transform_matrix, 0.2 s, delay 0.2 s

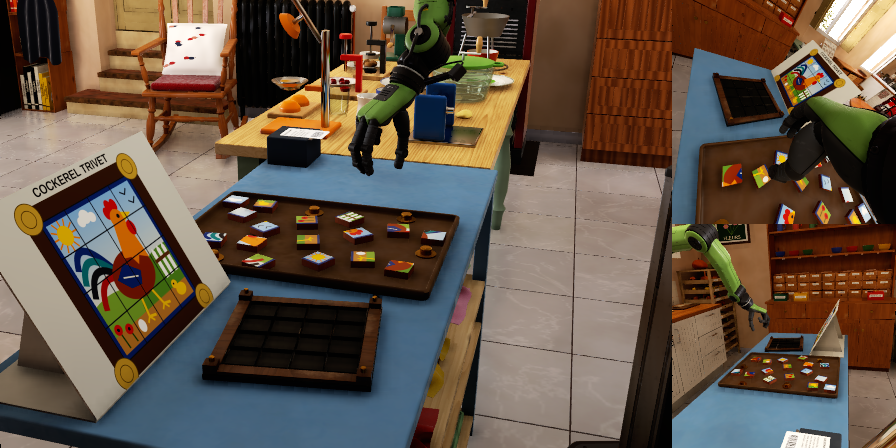R 408 -441 204, 5 4 -100, 98 -19 4, 55, tips 15 12 124, 24 81 125, 7 82 125, -10 40 66. Base. Camera 1397 391 605, -67 -64 -37, -69 72 1
matrix: 0.189 0.981 0.052 0.408 0.981 -0.191 0.041 -0.441 0.050 0.043 -0.998 0.204; gripper: 0.055; thumb: 0.015 0.012 0.124; index: 0.024 0.081 0.125; middle: 0.007 0.082 0.125; ring: -0.010 0.040 0.066
base: 0.000 0.000 0.000

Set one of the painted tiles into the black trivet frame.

matrix: 0.520 0.850 0.083 0.330 0.852 -0.523 0.013 -0.484 0.054 0.063 -0.997 0.136; index: 0.023 0.081 0.125
